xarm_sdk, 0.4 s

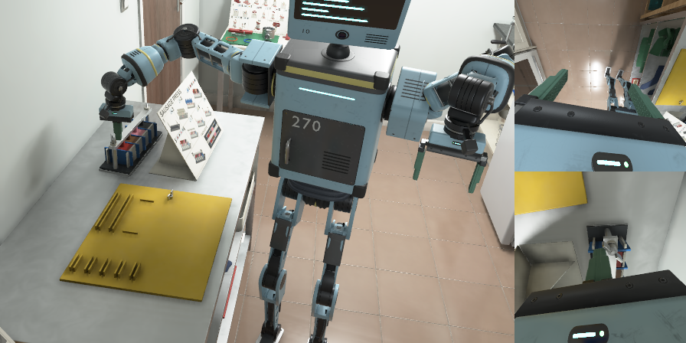R 102 -734 162, -2 -1 -100, 30 -96 0, 0. L 478 355 508, 0 0 -100, 0 -100 0, 110. Base. Camera 1564 245 1130, -81 -24 -54, -33 94 7
right.set_servo_cartesian([101.7, -734.3, 162.3, 179.9, 1.1, 17.2])
right.set_gripper_position(0)
left.set_servo_cartesian([477.6, 354.6, 508.0, 180.0, -0.2, 0.0])
left.set_gripper_position(850)
base.move(0.0, 0.0, 0.0)

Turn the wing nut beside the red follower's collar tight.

right.set_servo_cartesian([124.0, -760.2, 161.9, 180.1, 1.3, 29.2])
left.set_servo_cartesian([478.8, 354.4, 505.8, 180.0, 0.0, 0.1])
base.move(0.1, 0.0, 0.0)
